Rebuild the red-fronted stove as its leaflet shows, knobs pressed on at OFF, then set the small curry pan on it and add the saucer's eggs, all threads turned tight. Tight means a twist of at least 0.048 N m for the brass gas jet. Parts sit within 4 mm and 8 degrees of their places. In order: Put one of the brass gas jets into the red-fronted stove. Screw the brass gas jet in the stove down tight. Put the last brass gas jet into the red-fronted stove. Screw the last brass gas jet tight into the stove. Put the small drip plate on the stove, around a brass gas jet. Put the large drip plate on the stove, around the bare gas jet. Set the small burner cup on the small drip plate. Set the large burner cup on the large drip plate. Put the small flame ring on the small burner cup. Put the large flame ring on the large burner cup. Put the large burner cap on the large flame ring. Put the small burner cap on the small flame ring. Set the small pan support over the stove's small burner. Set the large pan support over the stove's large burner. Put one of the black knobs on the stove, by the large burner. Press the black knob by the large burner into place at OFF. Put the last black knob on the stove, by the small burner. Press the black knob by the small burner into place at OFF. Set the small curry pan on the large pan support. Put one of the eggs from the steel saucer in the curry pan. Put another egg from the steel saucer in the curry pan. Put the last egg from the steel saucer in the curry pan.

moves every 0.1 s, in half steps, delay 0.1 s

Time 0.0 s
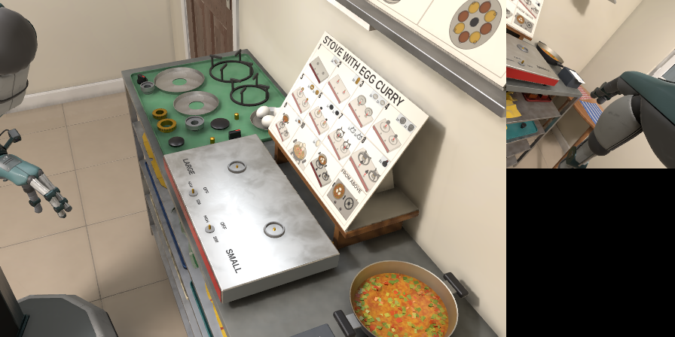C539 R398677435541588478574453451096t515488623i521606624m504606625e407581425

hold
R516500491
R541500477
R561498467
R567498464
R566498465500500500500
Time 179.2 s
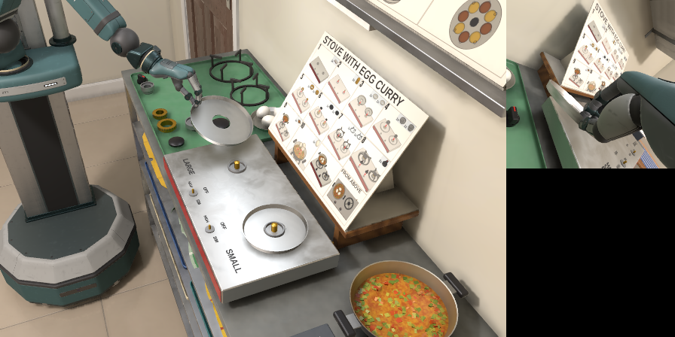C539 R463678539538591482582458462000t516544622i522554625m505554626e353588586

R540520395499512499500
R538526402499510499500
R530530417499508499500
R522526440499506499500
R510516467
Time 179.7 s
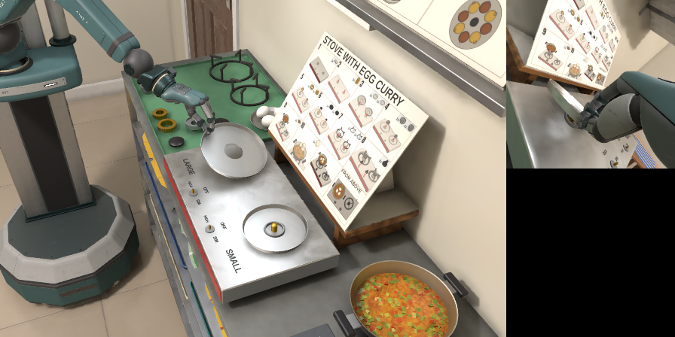C539 R472684515536591479578459454000t516544622i522554625m506554626e364600575

hold
hold
R499500499
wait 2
R499500499m499483489
R500500497
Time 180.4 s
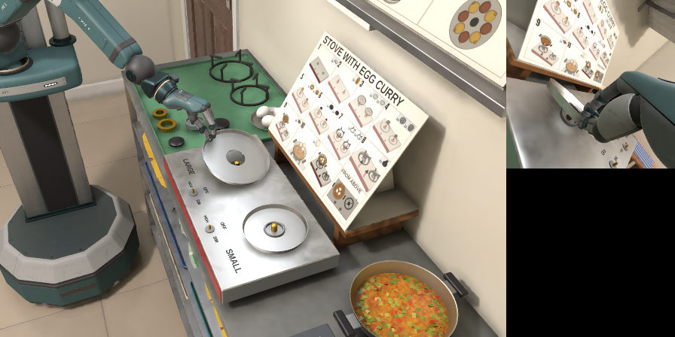C539 R473686512536591478578458453000t516544622i522554625m506554626e366603572

hold
hold
hold
R501504499505500509500t504529484
R504512499512500519500
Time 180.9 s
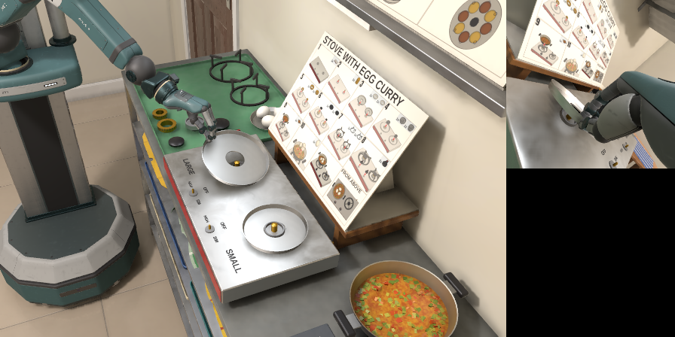C539 R473686512536591478578458453000t516544622i521554625m504553625e366603572

R506518497516500526500
R504522499514500525500
R503528500510500518500
R501530501
R500526500
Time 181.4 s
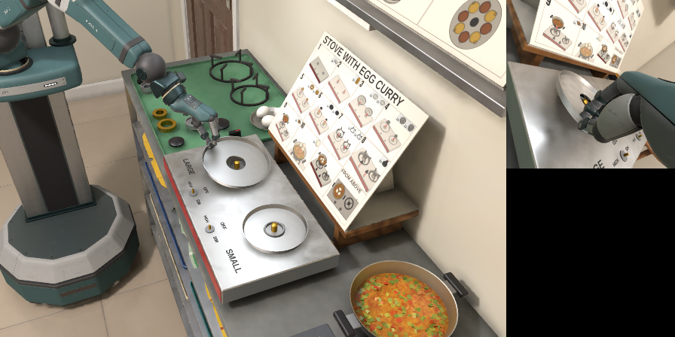C539 R474692512518598489584479450000t516542623i521553625m504552624e369608570

R499518499t503532483i498476487
R499510499
hold
hold
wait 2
Rt503530484i499478488m501487492
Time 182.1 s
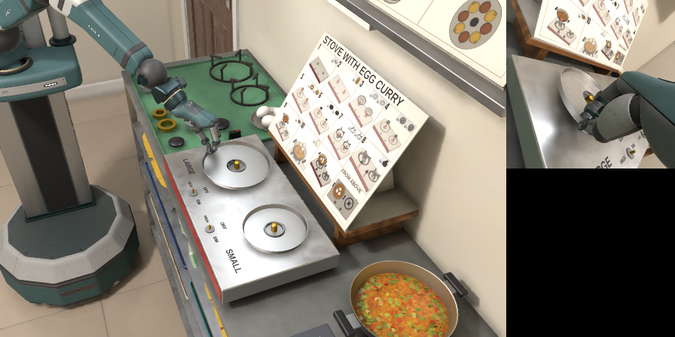C539 R474695512518598489584479450000t516541623i520553625m504552624e370610570

Rt501523489i499483491m501489493
Rt500517493i499486494m500491495
Rt500514495i499489495m500492496
Rt500511496i500490496m502494496
Rt500510497i501492497m501494497
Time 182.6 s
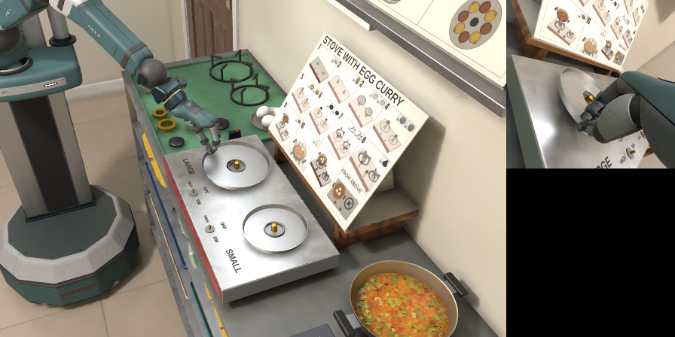C539 R474695512518598489584479450000t515540624i519553625m504552624e370610570

Rt500509497i500493497
Ri499494497m500495497
Rt500508497
R503498503i500494498m500496498
R505498506501500501500
R507500507i500495498
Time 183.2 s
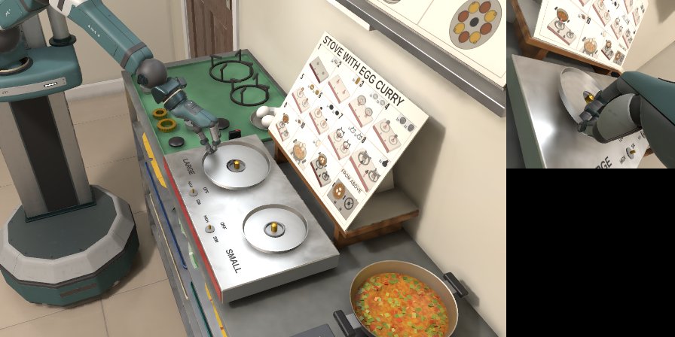C539 R474695512518598489584479450000t515540624i520553624m504552624e370610570

R505500506500498500500
R503500506
Rm501497498
hold
hold
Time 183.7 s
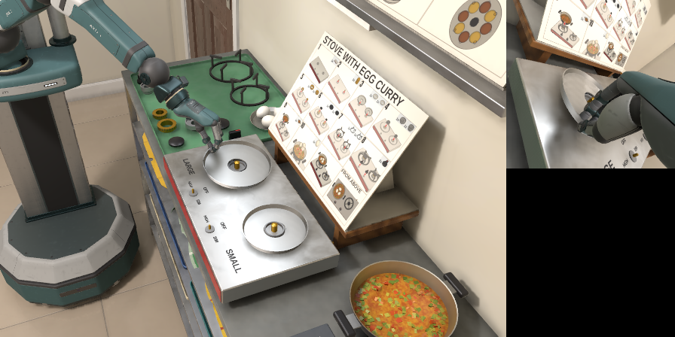C539 R475695514518598490584479450000t515540624i521554625m504552624e371610570

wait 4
R500502503
R501504504
R498506504
R497506503
R496506504
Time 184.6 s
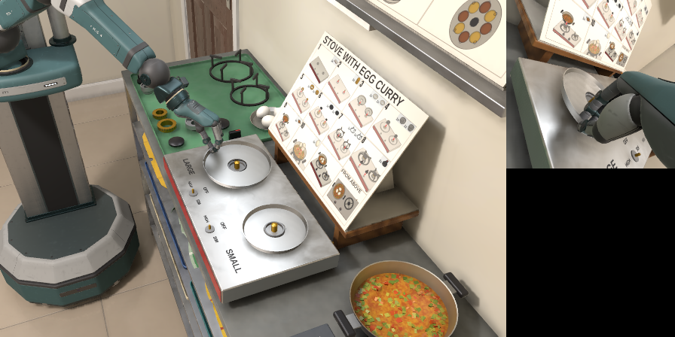C539 R475696514518598490584479451000t515540624i521554625m505552624e371610570

R496506504
R497510503
R500514500
R501512499
hold
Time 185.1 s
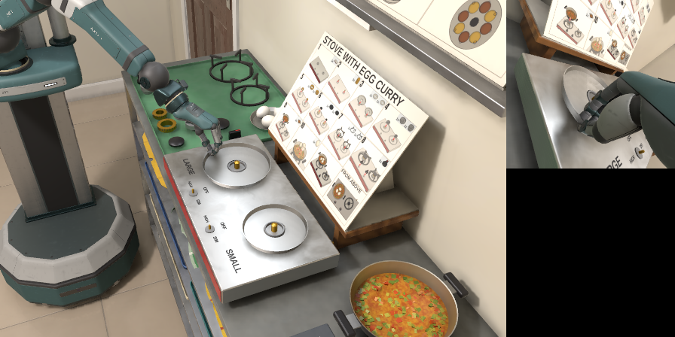C539 R474699515518598490584479451000t515540624i521554625m505552624e371611570

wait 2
Rt499504499i500497499m500498499
Rt500501500i500500501m500499500
R500500500t500498500i500502500m500502500
Rt500496500i500504500m500504500
Rt500493500i500507499m500509500
Rt500493500i500506500
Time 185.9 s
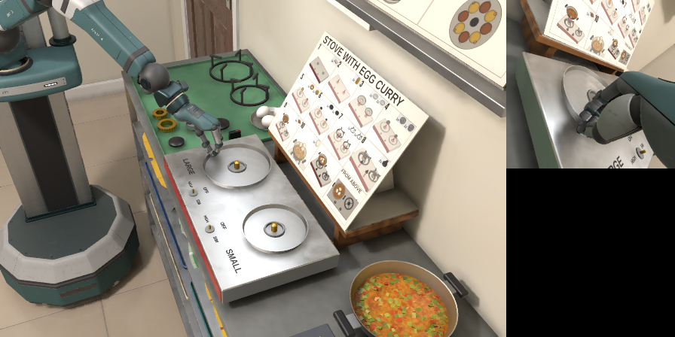C539 R474699515518598490584479451001t515538624i521555625m504553624e372611570

Rt500496500m500505501
Rt500497501m500502501
Rt500498500
Ri500501500
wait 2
Rt499498501
R500490500
